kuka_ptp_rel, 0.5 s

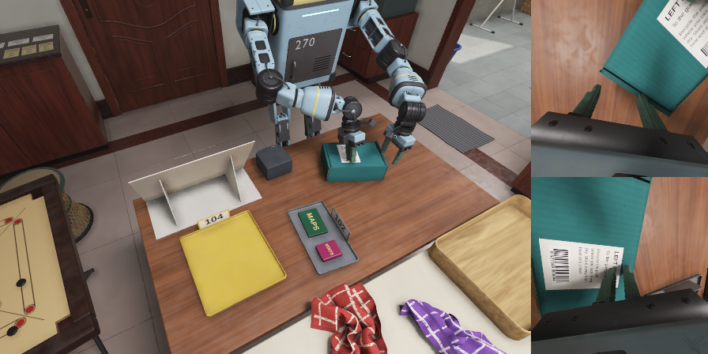R joints 78 17 -88 77 55 -73 -25, 550 -74 100, 31 0 -95, 95 0 31, 14. L joints 79 0 -72 29 71 -78 -63, 598 79 95, -2 -11 -99, -100 1 1, 64. Torso joints 510. Base. Camera 1210 -723 916, -63 26 -73, 40 92 -2

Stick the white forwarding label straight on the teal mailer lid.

R: PTP_REL {A1 1.67, A2 -14.08, A3 3.25, A4 -29.61, A5 4.62, A6 5.50, A7 -15.89}
R: GRIP(14.2)
L: PTP_REL {A1 -0.25, A2 0.45, A3 -0.12, A4 1.28, A5 -0.15, A6 -0.19, A7 0.80}
L: GRIP(64.0)
